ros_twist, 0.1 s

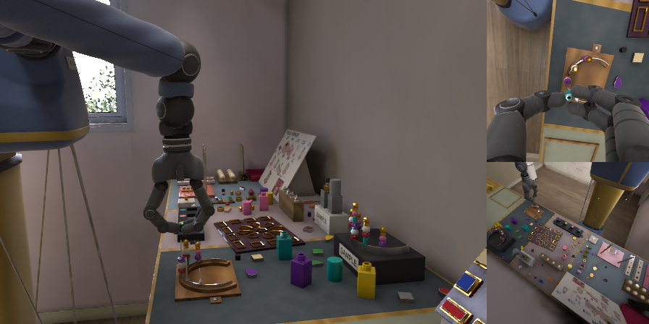R 440 -600 121, 0 -1 -100, 100 1 0, 3, tips 0 -14 158, 15 14 160, -15 10 159. Camera 384 -1392 393, 24 96 -15, 97 -24 -1

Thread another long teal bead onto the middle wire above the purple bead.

twist: {linear: {x: -0.008, y: 0.004, z: -0.056}, angular: {x: 0.00, y: 0.00, z: 0.00}}
gripper: {position: 0.001}
thumb: {thumb_x: 0.000, thumb_y: 0.000, thumb_z: 0.000}
index: {index_x: 0.000, index_y: 0.000, index_z: 0.000}
middle: {middle_x: 0.000, middle_y: 0.000, middle_z: 0.000}
